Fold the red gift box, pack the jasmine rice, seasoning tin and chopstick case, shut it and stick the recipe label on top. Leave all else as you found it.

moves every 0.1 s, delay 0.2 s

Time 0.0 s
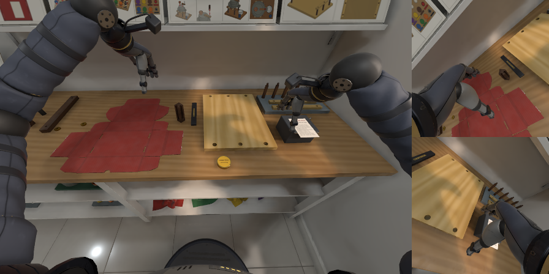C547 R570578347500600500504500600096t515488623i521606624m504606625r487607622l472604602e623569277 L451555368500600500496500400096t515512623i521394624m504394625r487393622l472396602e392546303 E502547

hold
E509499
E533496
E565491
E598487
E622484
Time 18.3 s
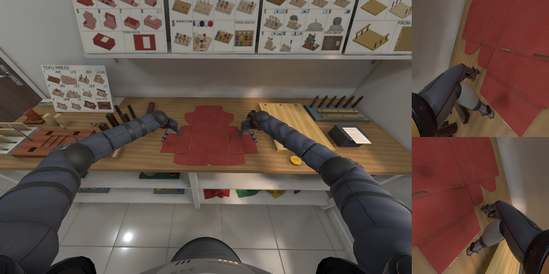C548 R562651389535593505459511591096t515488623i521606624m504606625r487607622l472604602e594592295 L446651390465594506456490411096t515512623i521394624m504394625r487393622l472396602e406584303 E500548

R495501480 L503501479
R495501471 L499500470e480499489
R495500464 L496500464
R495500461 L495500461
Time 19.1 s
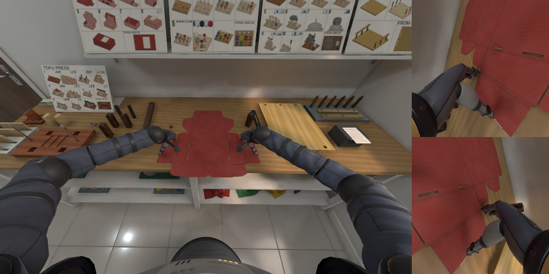C548 R559652366535593506459510591096t515488623i521607624m504606625r487607622l472604602e607595282 L446652367465594507456491411096t515512623i521394624m504394625r487393622l472396602e390585291 E500548

R497501474 L497501475
R498500479 L498501479
R499500485 L498501485
R500501493 L499500493
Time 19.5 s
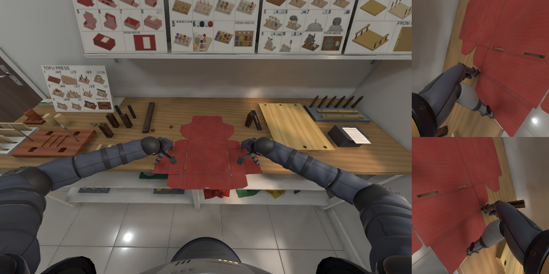C548 R557653353535593506459510591096t515488623i521606624m504606625r487607622l472604602e612596276 L444653355465594507456490411096t515512623i521395625m504394625r487393622l472396602e385585285 E500548

hold
Li500498499
hold
R500501498 L500501498
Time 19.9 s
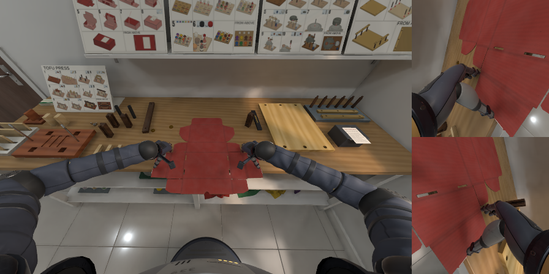C548 R557653350535593505459510591096t515488623i521606624m504606625r487607622l472604602e612596275 L444653352465594507456490411096t515512623i521396625m504394625r487393622l472396602e384585284 E500548

R500501494 L500501495
R500500492 L499500495i501496499
R500500495 L500500497
Li501496499
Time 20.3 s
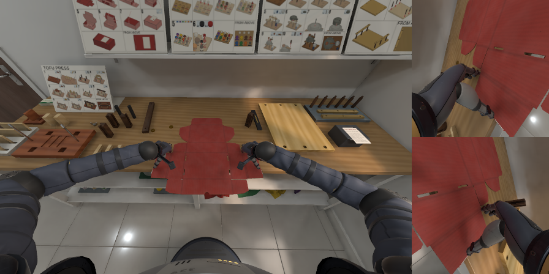C548 R557653349535593505459510591096t515488623i521606624m504606625r487607622l472604602e613596274 L444653351465594507456490411096t515512623i521396625m504394625r487393622l472396602e383585283 E500548

hold
L500500500
R499490500t500508501i500492501m500492500r500492500l500494503 L502492500499502500500
R499471499500500501500t500511501i500488501m500488500r500488500l500491505 L506478501498507498500e495485504
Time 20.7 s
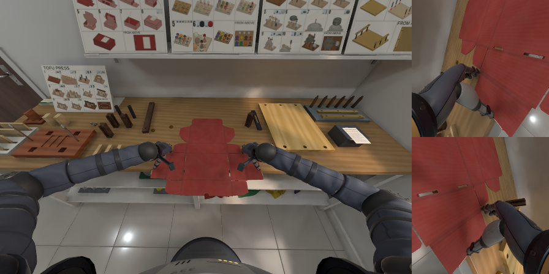C548 R557653348535593505459510591096t515488623i521606624m504606625r487607622l472604602e613596274 L444653350465594506456490411096t515512623i521393624m504394625r487393622l472396602e383585283 E500548

R492462488505499506500t500513501i500487500m500488500r500488500 L515475500497516496500i500502501
R480471467511498513500t500512500i500489500m500488500r500488500l501494503 L525485494494526493500
R472482451515497518500t500512500i500488500m500488500r500488500l501491503 L532496490492533491500
R470488446516497520500t500512500i500488500m500488500r500488500l501489502e520500456 L535499491492535490500
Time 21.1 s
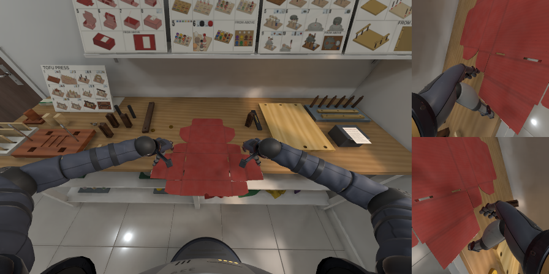C548 R554641344529595511458503591077t515501624i521591625m504594625r488594622l472596607e618592269 L449645350471595508441489420096t515512623i522393624m504394625r487393622l472396602e382579284 E500548

R470491445516497521500t500506500i500495500r500493500l500491501e515502454 L537500494492535489500
R470493444516497521500t500511499i500495499m500497499r500494500l499493499e510506451 L539502497492535489500
R470496447516497520500t500501500i500497500m500497500r500497500l499500499e504511452 L539505499493533490500
R469501452516496518500t500503500i500497500m500496500r500497500l500497500e497516454 L538509499493531491500
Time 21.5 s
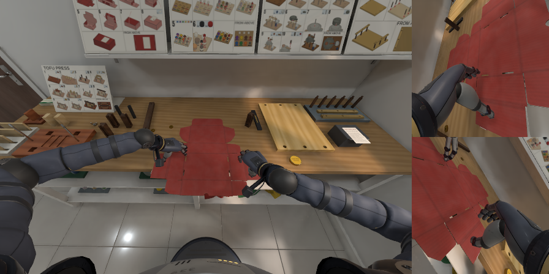C548 R540636323500594534458469585052t515513624i521580625m504580625r488581622l473583610e625594250 L464645346489599507408492461096t515512623i521394624m504394625r487393622l472396602e386577291 E500548

R468509460515496516500t501514498i500492500m500495500e488522458 L529514499495524493500
R467519472513496512500t500504500i500498500m500499500 L515519500498512496500
R466527482511496509500t500497500i500502500 L504522500
R466531488510496506500i500504500m500501500 L500519500
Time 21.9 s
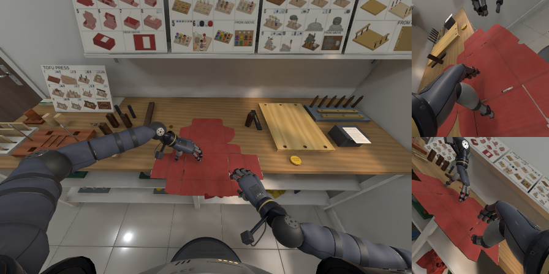C548 R526637305476581554466441573036t516524624i521573625m504576625r488577622l473579609e620603233 L479650346502600500400502500096t515512623i521394624m504394625r487393622l472396602e398584297 E500548

R467533492510496505500e470529490 L499513500500500500500
R468534494510496505500e471527499 L498513499
R475527503507497504500e476521505
R488513517503498502500 Lt500498501
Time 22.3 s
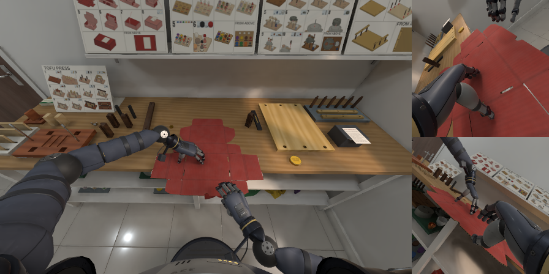C548 R511650301466569564468427561044t515517624i521576625m504577625r488577622l473579609e607616229 L480654347503600501400503501096t515514623i521394624m504394625r487393622l472396602e399586298 E500548

R498503527 Lt500497501m499498501
R502499531
R502495526498501499500 Lt500497501m499498502
R501487515494503497500 Lt500496501m499497502
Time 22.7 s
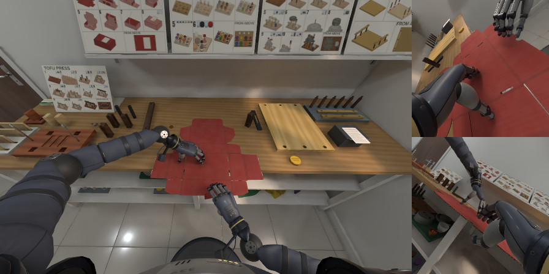C548 R506655308463564567468423556045t515517624i521576625m504577625r488577622l473579609e603619234 L480654347503600501400503501096t515514622i521394624m504395624r487393622l472396602e399586298 E500548

R499480507490505496500
R498478509487506494500t499503500
R498479513485507493500 L499513499t500496501
R499480517483507492500t499506500
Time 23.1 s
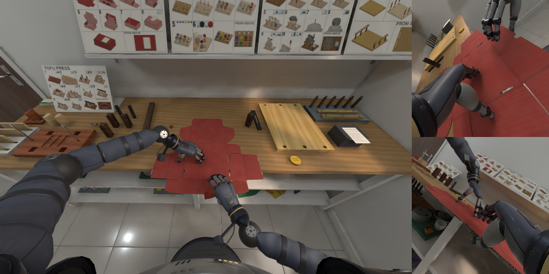C548 R507649314469573562469431565048t516514624i521576625m504577625r488577622l473579609e602620236 L480654347504600501400504501096t515513622i521394624m504394625r487393622l472396602e399586298 E500548

R499482521481508492500t500507500e485505543 Lt500495502
R498486525481508492500t500508500
R499489527482507493500t500509500 Lm499497501
R500493529484506495500t500511500
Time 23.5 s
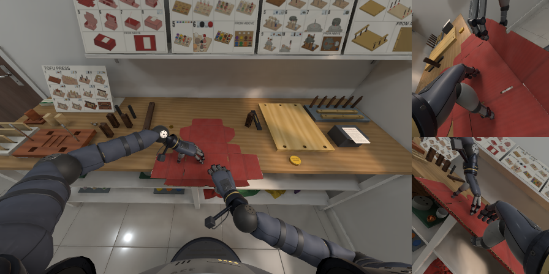C548 R507642320484588544471453584049t515512624i521576625m504577625r488577622l473579609e595623251 L480654347504600501400504501096t515513623i521394624m504394626r487393622l472396602e399586298 E500548

R500496531487505496500 Lt500495501m499497500
R500500531490504497500t501513499
R500505530493502498500t501513499
R501510529494501498500
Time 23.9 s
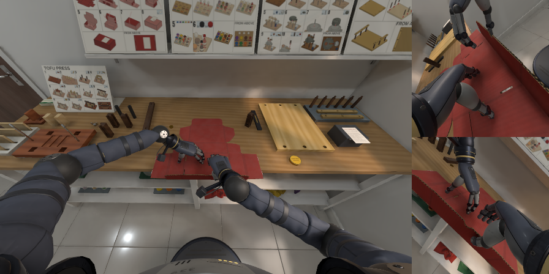C548 R507640330493597524475475593049t514513625i521576625m504577625r488577622l473579609e587623265 L480654347504600501400504501096t515513623i521394624m504393626r487393622l472396602e399586298 E500548

R501511526496501499500t502513498 Lt500494502
R501508517t502513498
Rt502511498 Lm500499501
R501503505500501500500 Lt500493501
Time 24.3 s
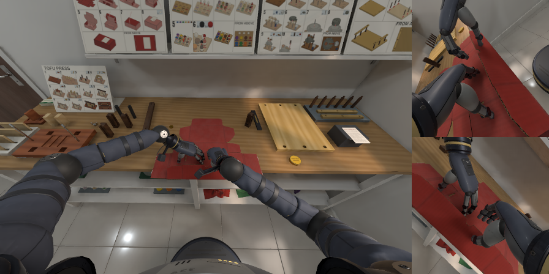C548 R507643339495598517475483595044t514518625i521576625m504577625r488577622l473579609e584621271 L480654347503600501400503501096t515513623i521394624m503393625r487393622l472396602e399586298 E500548

hold
Rt501507499
hold
Lt500495501m501500501
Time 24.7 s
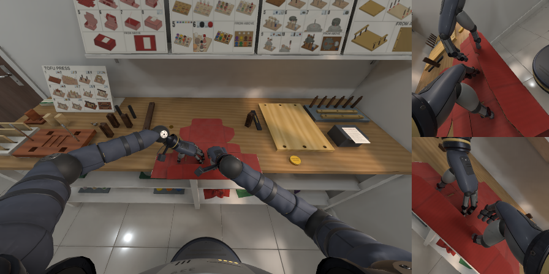C548 R507643339496599516475483595042t515519624i521576625m504577625r488577622l473579609e584621271 L480654347503600501400503501096t515512622i521394624m503392625r487393622l472396602e399586298 E500548

Rt502506499 Lt500496500m501501500
hold
Lm501502501
R501503504t501506499
Rt501505499 Lt500495501m500503502
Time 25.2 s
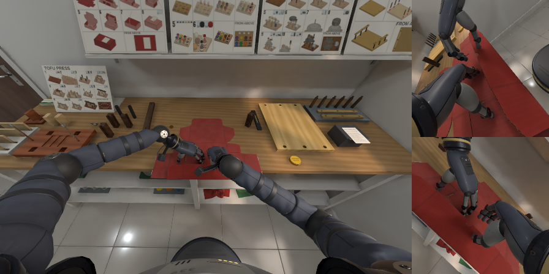C548 R507643339496599516475483595043t515519624i521576625m504577625r488577622l473579609e584621271 L480654347503600501400503501096t515513622i521394624m504392624r487393622l472396602e399586298 E500548

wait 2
Rt501505500
R501500500501501500500e504498500 Lt500483504i500505501m500508501r500506500l500504502
R502490489503501501500t501504500 Lt500478503i500512501m500513500r500512500l500509505
R502480480505500501500 Lt500479503i500513501r500512500
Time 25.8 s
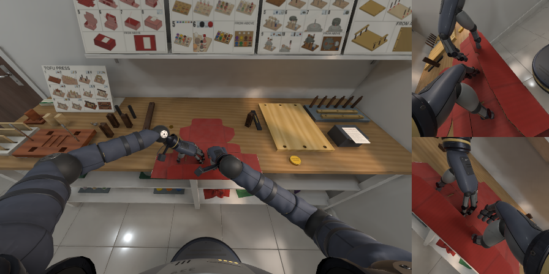C548 R507643339496598517475483595043t515519624i521576625m504577625r488577622l473579609e584621271 L480654347503600501400503501096t515513622i521396625m504393625r488395622l472397603e399586298 E500548

R501473479505500501500t500502500 Li500512500m500515501r500512500l501506503
R508472487503500503500 Lt500481502i500512500m500515501r500505500l501509503
R529479504497495508500t499500500 Li500507500m500514501r500505500l500505502
R548487517492491513500t499497500 L498510499499499500500i500507500m500513501r500504500l500504501
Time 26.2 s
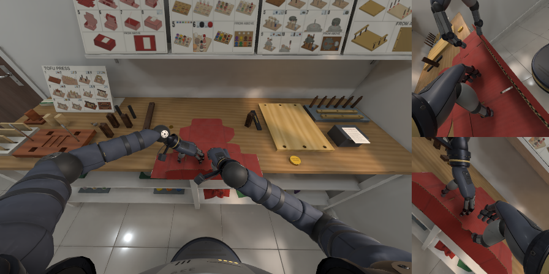C548 R508631331492597523475476594040t516521624i521576625m504577625r488577622l473579609e587621268 L480654347502600501400502501088t515508623i521408625m503402624r488410622l473407608e399586299 E500548

R557488522491489516500t499496500 L501497498499496500500t500482502i499508501m501503501l500502500
R557487521491489516500 L505486498499491500500t502464499i499518499m501508500
R553486520491490516500 L513484498500481499500t504452490i499525497m501513499
R550486519491491515500 L519490495500473499500t500506499i500495500m500504500e496498498
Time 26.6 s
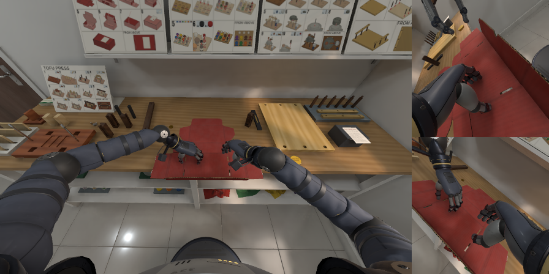C548 R528625336470595508465481592044t515518624i521576625m504577625r488577622l473579609e612605261 L480651345501600500400501495056t515486625i521420625m504411625r488414622l473412609e397584297 E500548

R546489519491494516500e516481491 L520495494500472499500e499510494
R528494513494498511500e503499494 L513497497501483499500e501511494
hold
hold
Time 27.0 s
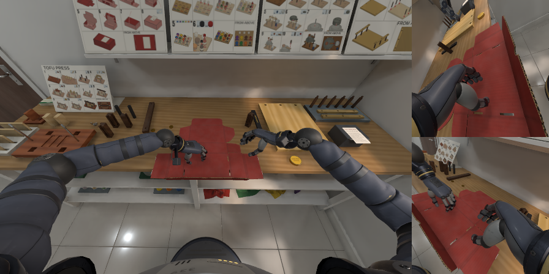C548 R546620343451587495460483590044t515518624i521576625m504577625r488577622l473579609e622595258 L488648344502600501408502462059t515489624i521416625m504415625r488414622l473412609e397586296 E500548

hold
hold
hold
R515499507496499506500 L507499498500491500500
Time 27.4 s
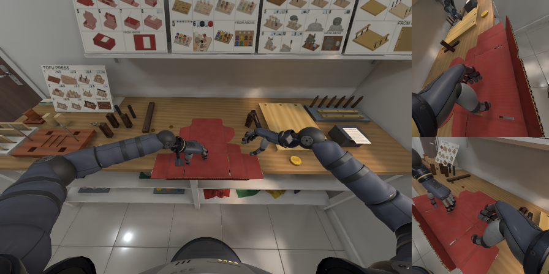C548 R546620343451587494460484590044t515518624i521576625m504577625r488577622l473579609e622595258 L488648344502600501408503461062t515492624i521415625m504415625r488414622l473412609e397586296 E500548

R528497515490499513500 L514498495500481500500
R529500524483505520500 L520497492500473500500
R522506529477512523500 L522496491500469499500
R513510531474517523500 L526499491501470499500
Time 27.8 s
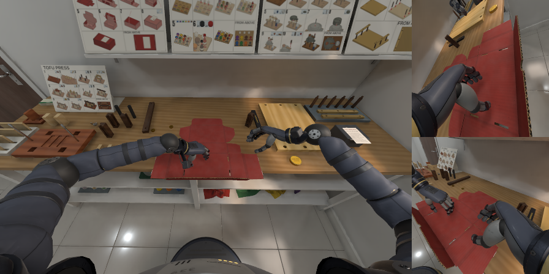C548 R554620348437576484464490593044t515518624i521576625m504577625r488577622l473579609e620596260 L493647342502600502420502440062t515492624i521415625m504415625r488414622l473412609e399590295 E500548

R506513529474520522500 L529502491501473499500
R501515526473521521500 L531504491501475500500
R499515525473521521500 L531505491501476500500
R497516525473521520500 L528508492501479500500
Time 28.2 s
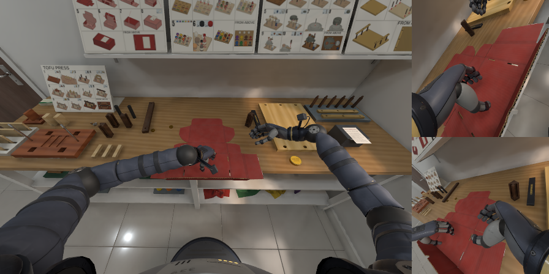C548 R557624361411542482490521597044t515518624i521576625m504577625r488577622l473579609e613601266 L505647338502600503451504413062t515492624i521415625m504415625r488414622l472412609e413602294 E500548

R496516524473522519500 L522512493501483500500
R496515523473522520500 L512515495500490500500
R495515523473521520500 L504515498501497500500e507505497
R494514523473521520500 L500510498506500500500e500503497
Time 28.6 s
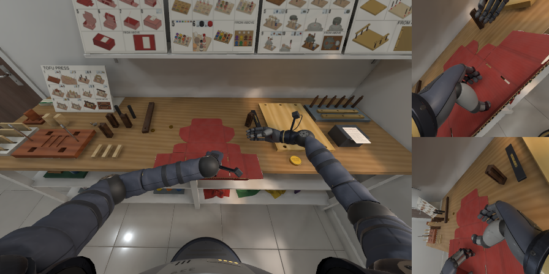C548 R555629372400508502507558581044t515518624i521576625m504577625r488577622l473579609e607605270 L514652335502600505474505403062t515492624i521415625m504415625r488414622l473412609e427610292 E500548

R494514523473522520500 L499506497511500501500
R495515523472522520500 L499506497513500501500t500499501
R495513522474520518500 L499506497513500500500m500499501
R497508514484512511500 L499507497513500500500
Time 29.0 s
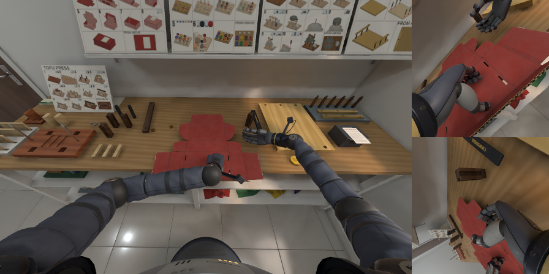C548 R553634384408485535505587549044t515518624i521576625m504577625r488577622l473579609e602608275 L514653336501598519475518405063t515493624i521415625m504416625r488414622l473412609e427612291 E500548

R498504505494505504500 L499507497513500500500t501498500i501499500m500498501
L499507498513500501500
L499507498512501501500m500497501
L499506500507501500500
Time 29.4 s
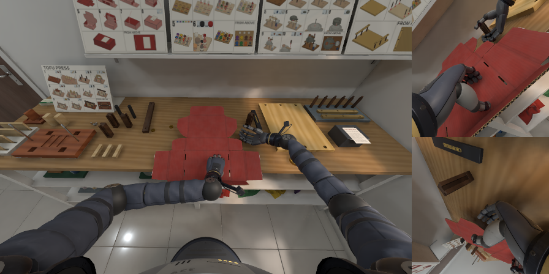C548 R552636388414482548500593536044t515518624i521576625m504577625r488577622l473579609e601608276 L514653335502593538475537410063t514492624i521415625m504415625r488414622l473412609e426615287 E500548

L499506501502500500500
Lm500498501e500498502
hold
L499505503
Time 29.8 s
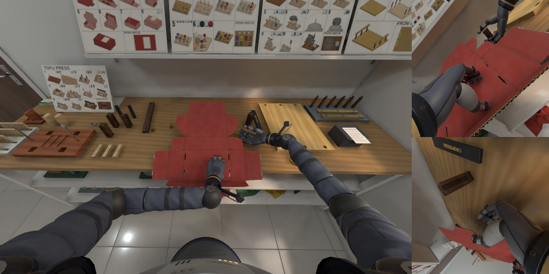C548 R552636388414482548501593536044t515518624i521576625m504577625r488577622l473579609e601608276 L514654334502590544475543413062t514491624i522414625m504414625r488414622l473412609e426616286 E500548

Lt502499500
hold
R501501502
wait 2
Lt503499501
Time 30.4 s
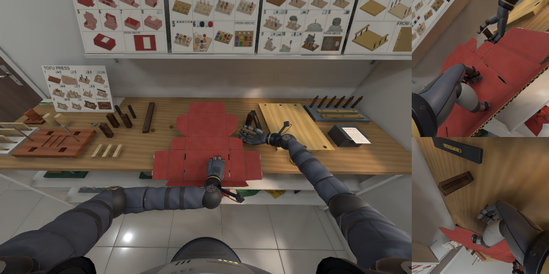C548 R552636388414482548501593536044t515518624i521576625m504577625r488577622l473579609e600608276 L514654334502590544475543413062t514492624i522414625m504415625r488414622l473412609e426616286 E500548

hold
Lm501497500
R495500504t500508500i500492500m500492500r500491500l500492500e500497504
R485498509t500512500i500489500m500488500r500488500l500489500
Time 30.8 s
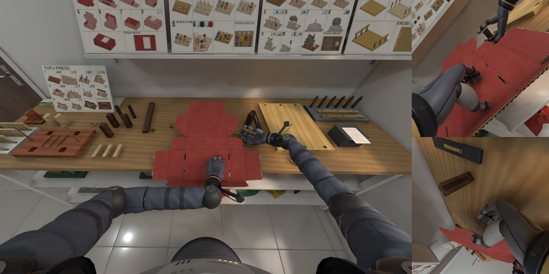C548 R552636388414482548501593536044t515518624i521576625m504577625r488577622l473579609e600608276 L514654334502590544475543413062t515492625i522414625m504415625r488414622l473412609e426616286 E500548

R477496514t500511500i500489500m500488500r500488500l500489500 Lm500497501
R474496515t500510500i500489500m500489500r500494500l500490500 Lt503499500i499500500
R475495515t500504499i500498500m500499500r500495500l500495500
R475496515t501507498i500496499m500499499r500496500l500496500
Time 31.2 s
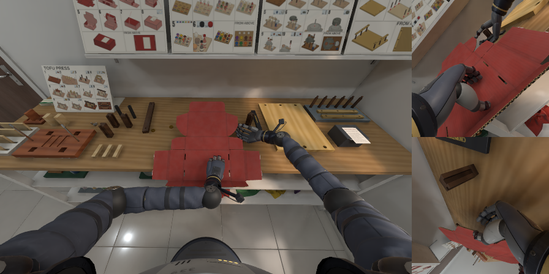C548 R544634392414482548501593536018t515530624i521563625m504563625r488564622l472565609e597607282 L514654334502590544475543413062t515491625i521414625m504415625r488414622l473412609e426616286 E500548

R481497512t501508498i500496499m500498499
R491500506t501508498i500495499m500496499 Lt503500500
R498503503501500500500t500507498i500496499r500496500l500497500 L499505504496500501500
R501506503503500500500t500506498i500497499m500498500l500496500 L500505506488500501500
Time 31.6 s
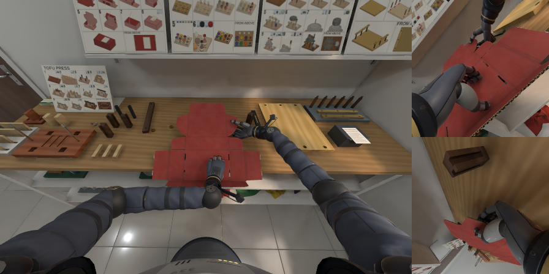C548 R536633397414482548501593536006t516538622i521558624m504560624r488560622l472562609e592606286 L514654334502590544475543413062t515491625i521414625m504415625r488414622l473412609e426616286 E500548

R501508502505499500500t500505499i500497499m500498500 L500505507482500502500t503500500m500497501
R500508502505499500500t500505499i500496499m500498500r500498500 L499506507480499502500
R501507501505499499500t500506498i499494498m500497499r500497499l500499500 L499507506480499502500i501500500m500497502
R501505500505499499500t500507497i499493498r500496498l500498500 L499507506480500502500e505491512
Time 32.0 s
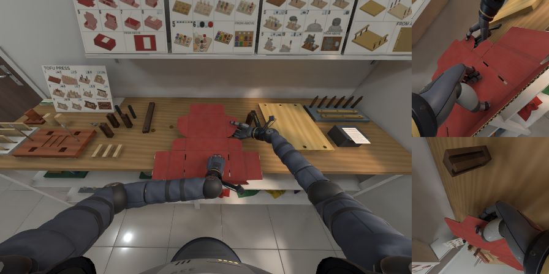C548 R536635397414479546501591542000t516542622i521557624m504558624r487557622l472558609e589608286 L515653335500597524475523406062t515492624i521415625m504415625r488414622l472412609e428613290 E500548

R500504499505498499500t501509497i499493498m500496499r501495498 L499508505479500502500e506490513
R500503499505498500500t501510496i500493498l501497499 L499508504479500502500t500499500m500496502
R500495495510496498500t501509497i500494498 L499508502482500502500t498500500
R501481488518493495500t501505498i500496499m500498499r500497499 Lm500495502
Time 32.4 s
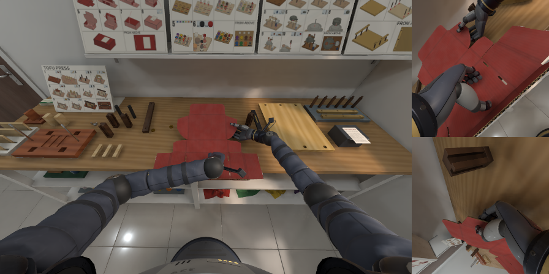C548 R536637396412477542501587549000t516542622i521555624m504557624r488557622l472558610e586610285 L515653337499600497475497403061t518492624i521416625m504416625r488414622l472412609e430609295 E500548

R501473480525490492500t501502500i500498500m500499500l501499500 Lt498500500i501498501m500494502
R501472475527490490500t500500501i500499500
R500475473527491490500t500499501i499500500m501500500 Lm500493502
R500478471527492489500t500498501i500501500e510508478 Li501498501
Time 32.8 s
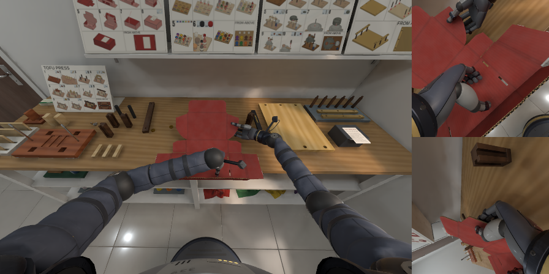C548 R536627388405477523502566575001t516541623i521556625m504557625r487557622l472557610e589614278 L515652337498600491475491403061t515492624i521416625m504416625r488414622l472412609e431608296 E500548

R501482469527493488500t500499500i500499500m500499500r500498499l500499500e510508475 Li501498500
R501485466527494488500t500499500i500499500e508510473 Li501497500m500493501
R501489465527496488500t500499500l500501499e505512470
R501492464528497488500t500498500l500498499e502512468
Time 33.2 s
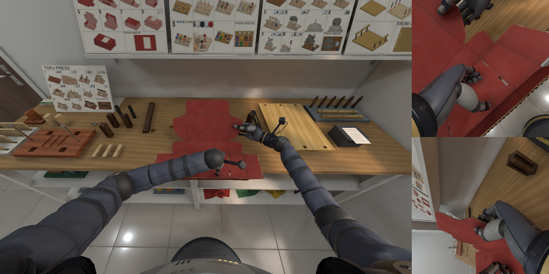C548 R536618373401489506502530595003t516539623i521556625m504557625r487557622l472556610e593618268 L515652337499600492475492403061t515492624i521415626m504416625r488414622l472412609e431608296 E500548

R501496463528498488500i501500500l500499500 Lm500493501
R500499462528499488500t500497501i501503500m500502500r501503500l500505500
R500501470521500491500i500504500r501504499
R500502487510500496500m500502500
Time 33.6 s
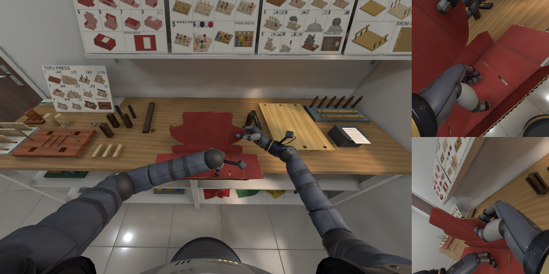C548 R536617356400507502502488599006t515537624i521557625m504558625r487557622l472557609e593624253 L515652337499600492475491403062t515492624i521415625m504415625r488414622l472412609e431608296 E500548

Rr500501500
Ri500500501
Rr500499500
Rm500499499 Lm500493502
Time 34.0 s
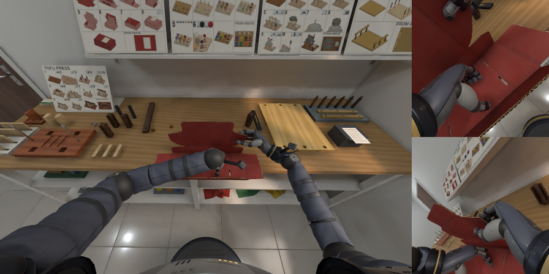C548 R536617352401511503501479598010t515535624i521561625m504560626r488560622l473561609e592625249 L515652337499600492475491403062t515492624i521415625m504415625r488414622l472412609e431608296 E500548

Ri500498499m500498499 L501501501500500500500
Li502498500
Rm500498500 L500502502i501500500
Li499502500m500497500
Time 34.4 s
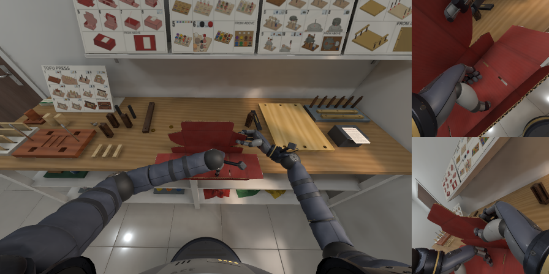C548 R535617352401510503501479598010t515535624i521560625m504560625r488560621l473561609e591625249 L515652336499600493476493403065t515492624i522413626m504411626r488414622l473412609e431608295 E500548

Ri500499500
L499504499498501501500m500498500
R500500500i500498500 L497510499496501502500m500499500
R499499504497500501500 L496514497494501502500m499500500
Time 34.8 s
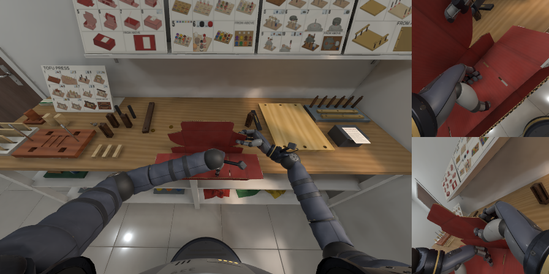C548 R535617352401510503501479598009t515535624i521559626m504559625r488560621l473561609e591625249 L515652337499600492475492403064t515492624i521415626m504411626r488414622l472412609e431608295 E500548

R499500520486500506500 L496514496
R500502536475500511500 Lm500501501
R501505544471501513500 L496514498m500503501
R501508543470502513500 Lm500504501
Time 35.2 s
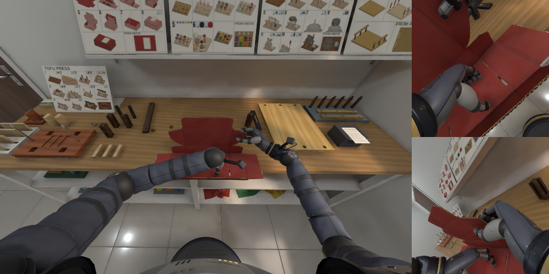C548 R535617360400502502502498600008t515535624i521558626m504559625r488560621l473561609e593623257 L515652337498600491475491404065t515492624i521414625m504410625r488414622l472412609e431608296 E500548

R501512540470503513500 Lm500504502
R501515538471505513500i500500499 Li500501500
R500519537471506513500i500501500 Lm500505502
R499518532474506510500i500501500m500501500
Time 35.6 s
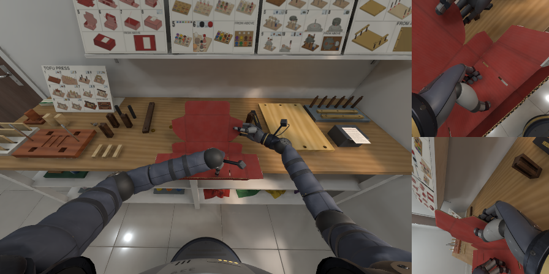C548 R536620377402483509501541591008t515535624i521558625m504558625r488560621l473561609e591617271 L515652337499600492475491404064t515492624i521415625m504411625r488414622l472412609e431608296 E500548

R499511518485504505500 Lm499506502
R500504506
Lm499506502
Li500499500
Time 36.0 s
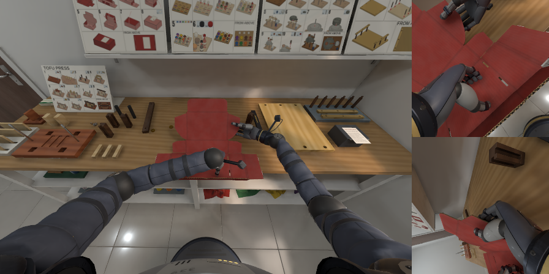C548 R536625386405477519501561579009t515535624i521559625m504559625r488560621l473561609e589614277 L515652337498600492474492404063t515492624i521416625m504412625r488414622l472412609e431608296 E500548

Rm500499500 L494509497496500501500t500506500i500493500m500500502r500494500l500495499
L488495503500500500500t500515500i501482500m499490502r500487500l500488496
R500500501 L475483508503499498500t500519498i500480498m499480501r500484500l500486494
L454483509503498495500t500514498i500489498m499481499l500490495e452492491
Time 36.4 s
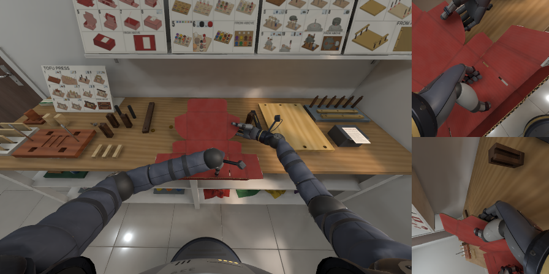C548 R535625386405477519501561579009t515535624i521559625m504559625r488560621l473561609e589614277 L513652337498600493474492404076t515498625i521406626m504410627r488407622l472406607e429608295 E500548

R499499500 L435492505501497493500i500496499m500491498r500492500e435490480
R499499500 L427498503500497493500m501499499e430487471
L427499503500497493500e434483466
L428499504501497493500e439478463
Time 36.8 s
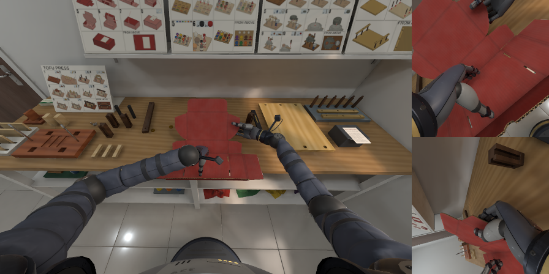C548 R536625386404477519501561579009t515535624i521559625m504559625r488560621l473561609e590614277 L489647340507600496478498403096t515512623i521394624m504393625r487393622l472396602e404604287 E500548

R501501500 L429499504501497493500m500501500e444472462
L429500503500497494500e451468462
L435504502500497494500e462470465
L453514500501498496500e477482473
